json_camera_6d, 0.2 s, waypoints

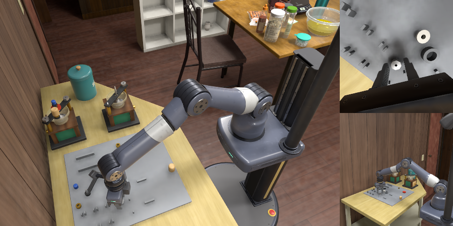R -185 329 1010, 0 71 71, 5 -71 70, 37. Base. Camera 977, -1 -70 -71
{"arm": {"position": [-0.185, 0.329, 1.010], "rotation": [-0.999, -0.032, 0.035, 0.047, -0.708, 0.704], "gripper": 0.037}, "base": [0.000, 0.000, 0.000]}

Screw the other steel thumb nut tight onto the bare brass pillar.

{"arm": {"position": [-0.184, 0.333, 1.014], "rotation": [-0.999, -0.032, 0.035, 0.047, -0.707, 0.705], "gripper": 0.037}, "base": [0.000, 0.000, 0.000]}
